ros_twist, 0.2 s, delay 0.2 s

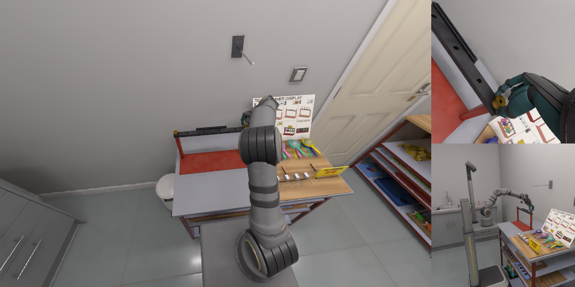R 591 -98 1049, 0 0 -100, 98 20 0, 7, tips 3 24 104, 22 50 105, 5 36 61. Base. Head -8 47. Camera 19 147 1554, 67 -9 -73, -14 -99 0

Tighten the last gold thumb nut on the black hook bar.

twist: {linear: {x: 0.000, y: 0.000, z: 0.000}, angular: {x: 0.00, y: 0.00, z: 0.00}}
gripper: {position: 0.000}
thumb: {thumb_x: 0.010, thumb_y: 0.003, thumb_z: -0.005}
index: {index_x: -0.006, index_y: 0.001, index_z: 0.000}
middle: {middle_x: 0.000, middle_y: 0.000, middle_z: 0.000}
cmd_vel: {linear: {x: 0.000, y: 0.000}, angular: {z: 0.00}}
head: {pan: 0.00, tilt: 0.00}
